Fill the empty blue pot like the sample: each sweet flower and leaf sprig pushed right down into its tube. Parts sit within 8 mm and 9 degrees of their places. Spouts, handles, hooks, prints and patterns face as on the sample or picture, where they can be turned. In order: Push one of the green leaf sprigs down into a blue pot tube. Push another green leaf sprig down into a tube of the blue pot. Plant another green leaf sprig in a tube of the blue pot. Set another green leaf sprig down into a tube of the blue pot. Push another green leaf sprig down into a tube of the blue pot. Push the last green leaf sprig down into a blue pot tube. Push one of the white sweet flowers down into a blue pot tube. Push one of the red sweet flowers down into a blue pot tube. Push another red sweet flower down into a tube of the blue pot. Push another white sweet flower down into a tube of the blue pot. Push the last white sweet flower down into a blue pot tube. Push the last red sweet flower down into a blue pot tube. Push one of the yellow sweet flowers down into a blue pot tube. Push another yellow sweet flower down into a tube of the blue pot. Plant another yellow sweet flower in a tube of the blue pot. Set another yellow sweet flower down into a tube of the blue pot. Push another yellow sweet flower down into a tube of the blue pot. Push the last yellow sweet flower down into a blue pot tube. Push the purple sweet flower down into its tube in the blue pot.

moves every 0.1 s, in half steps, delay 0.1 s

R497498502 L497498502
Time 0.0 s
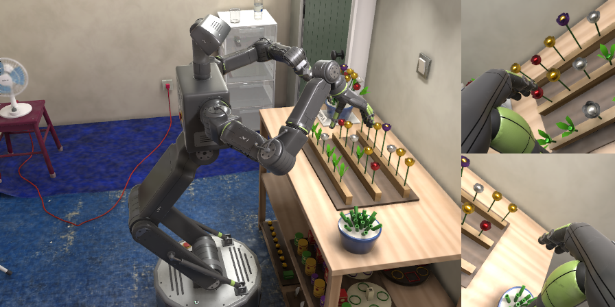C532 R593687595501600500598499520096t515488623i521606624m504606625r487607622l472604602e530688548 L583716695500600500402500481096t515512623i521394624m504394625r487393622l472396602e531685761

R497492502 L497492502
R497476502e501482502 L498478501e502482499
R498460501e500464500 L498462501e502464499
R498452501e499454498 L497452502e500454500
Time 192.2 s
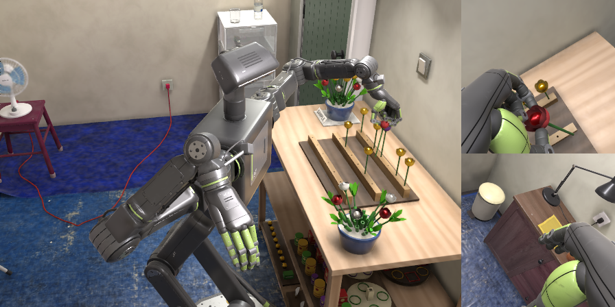C532 R502677443500600500557500418096t515488623i521606624m504606625r487607622l472604602e432680454 L631708623484594470402482496015t517475606i517434608m507456572r490459564l478461558e560681687

L464532404490502504500
L463536405490502504500m500500501
L464542407490502504500e532480476
L466550415490502504500e532468476
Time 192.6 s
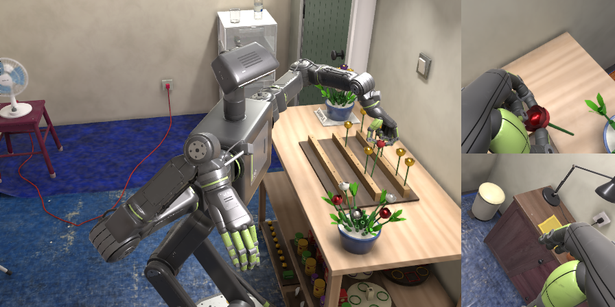C532 R502677443500600500557500418096t515488623i521606624m504606625r487607622l472604602e432680454 L623715601481592464402480499015t517475606i517434608m507456573r490459565l478461558e567680683

L468552426494502501500
L474552446496502500500
L482542467
L492522486
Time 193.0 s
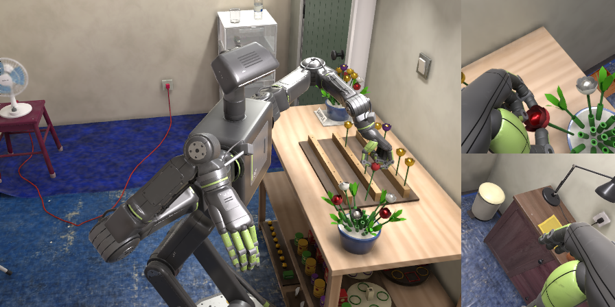C532 R502677443500600500557500418096t515488623i521606624m504606625r487607622l472604602e432680454 L616727584479589460402478502015t517475606i517434608m507456573r490459565l478461558e574676677

hold
hold
L501498502
hold
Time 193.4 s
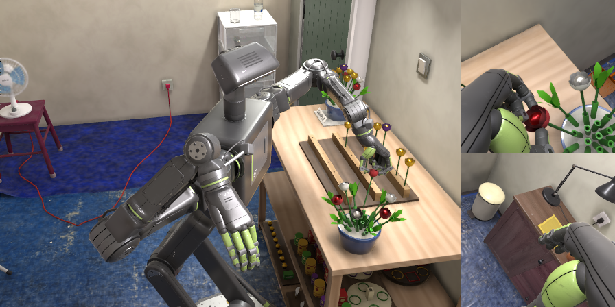C532 R502677443500600500557500418096t515488623i521606624m504606625r487607622l472604602e432680454 L615730583479589460402478502015t517475606i517434608m507456573r490459565l478461558e576677676

hold
L501500502
L500500504
hold
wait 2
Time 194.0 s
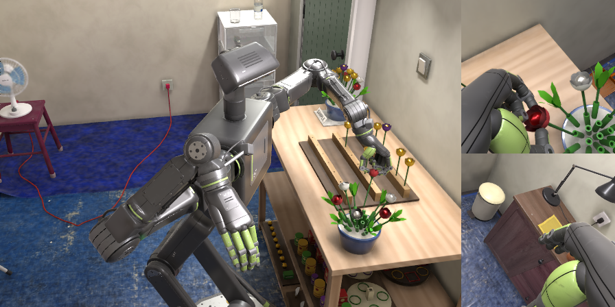C532 R502677443500600500557500418096t515488623i521606624m504606625r487607622l472604602e432680454 L615730583479589460402478502015t517475606i517434608m507456573r490459565l478461558e575677676

L501502497501498497500
L501504497500498496500
L499506498
L499506498
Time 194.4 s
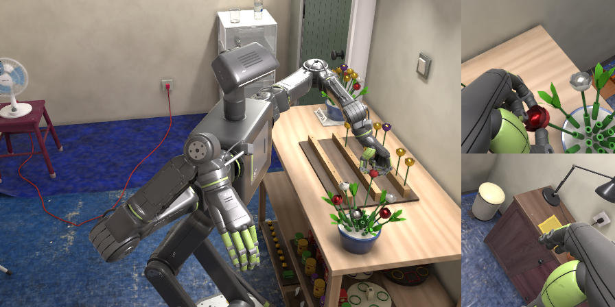C532 R502677443500600500557500418096t515488623i521606624m504606625r487607622l472604602e432680454 L615731582482590460402480501015t517475606i517434608m507456573r490459565l478461558e576677676

L498508497
L497510495
hold
hold
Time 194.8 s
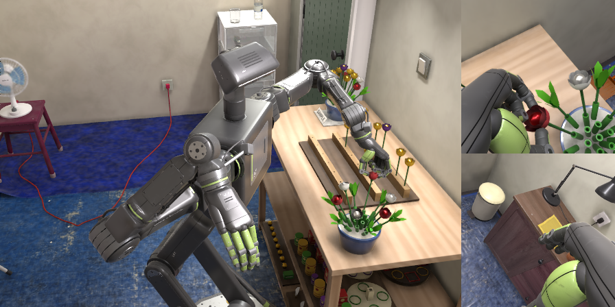C532 R502677443500600500557500418096t515488623i521606624m504606625r487607622l472604602e432680454 L614733582482590460402480501015t517475606i517434608m507456573r490459565l478461558e576677675

hold
L499504498t500499500i500502499m500500499r500500499
L498510497t500498500m500500498r500500498l501499499
L496518493i500503499m500500497r500500497l501499498
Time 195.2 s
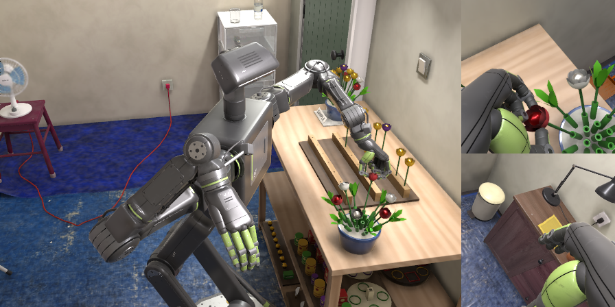C532 R502677443500600500557500418096t515488623i521606624m504606625r487607622l472604602e432680454 L614734581482590459402480501014t517474606i518435607m507456572r490459564l479461558e577678675

L494522490m500500497
L494524490t500498499l500500498
L494526490m500500499r499500499
L493526488i500502500
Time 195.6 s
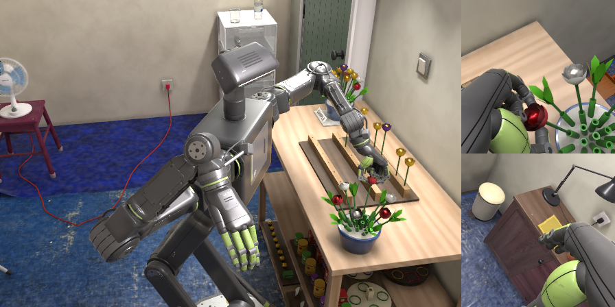C532 R502677443500600500557500418096t515488623i521606624m504606625r487607622l472604602e432680454 L613738579482590459402480501012t518473606i518436607m507456568r490459562l479460556e578678673

L493524488r500499499
L496516493
hold
hold
